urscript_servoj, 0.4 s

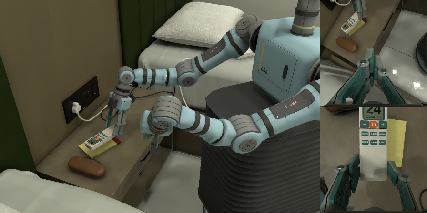R joints 42 21 56 26 -81 -38, 555 -347 505, 34 11 -93, 44 -90 5, 52. L joints 58 -12 67 35 -112 -84, 511 -20 701, 1 -63 -78, -93 28 -24, 0. Torso joints 27. Camera 748 704 1315, -30 -77 -56, -93 36 -1
servoj([0.7256, 0.3652, 0.9788, 0.4563, -1.4102, -0.6703]) # right
rq_move(145) # right
servoj([1.0110, -0.2110, 1.1631, 0.6062, -1.9614, -1.4669]) # left
rq_move(255) # left
set_torso([0.027])

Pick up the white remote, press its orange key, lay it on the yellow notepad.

servoj([0.8089, 0.3588, 0.6345, 0.4105, -1.1422, -0.7209]) # right
rq_move(166) # right
servoj([1.0115, -0.2104, 1.1613, 0.6082, -1.9616, -1.4673]) # left
